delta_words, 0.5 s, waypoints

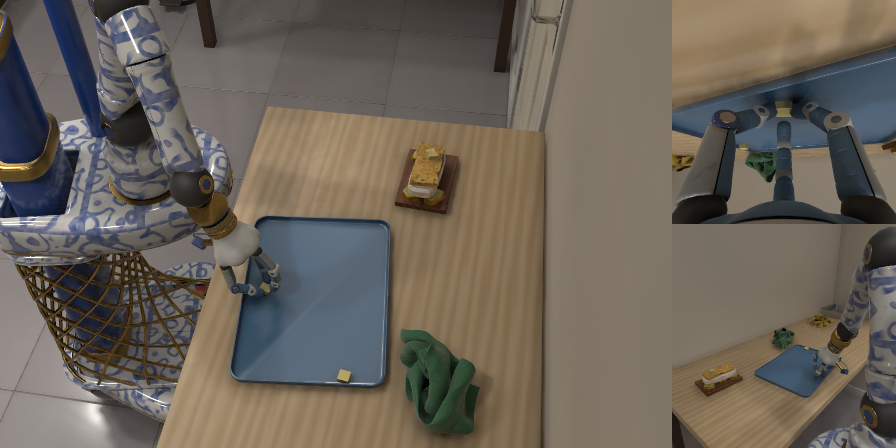R -167 1251 900, 42 89 -19, 76 -23 61, 16, tips 0 -17 146, 14 9 147, -13 8 146. Base. Camera 1274, -2 77 64, 100 3 0

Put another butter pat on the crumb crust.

R right 21 up 50 away 18 tipnear 2 ccw 1 tipleft 1 close 2t500501500i500499499m500500500 B500500500
